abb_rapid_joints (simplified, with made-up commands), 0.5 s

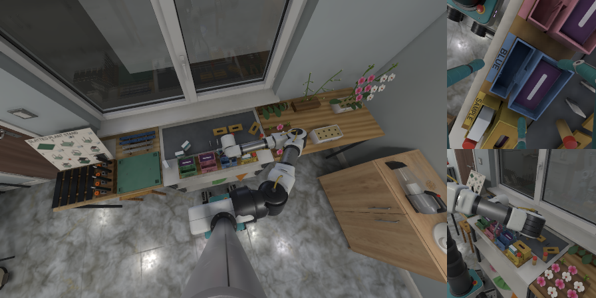R joints 67 49 -100 135 58 -84 90, 376 -131 850, 2 -3 -100, 100 0 2, 136, tips 0 -76 200, 64 37 199, -64 37 200. Torso joints 431. Base. Camera 36 -20 1930, 35 -8 -93, -22 -97 0
MoveAbsJ [66.8,48.5,-100.0,135.4,57.6,-84.5,90.3], v10, fine, tool0;
g_MoveTo 136.1;
Set_thumb [0.0,-75.5,199.5];
Set_index [63.8,36.9,199.4];
Set_middle [-64.1,37.4,199.7];
Set_torso [430.6];
Set_base [0.0,0.0,0.0];

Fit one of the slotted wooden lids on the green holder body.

MoveAbsJ [70.5,50.7,-96.1,127.6,65.9,-82.6,79.2], v100, fine, tool0;
g_MoveTo 146.3;
Set_thumb [0.0,-79.5,199.5];
Set_index [68.8,40.0,199.5];
Set_middle [-69.0,40.4,199.7];
Set_base [0.1,0.0,0.0];
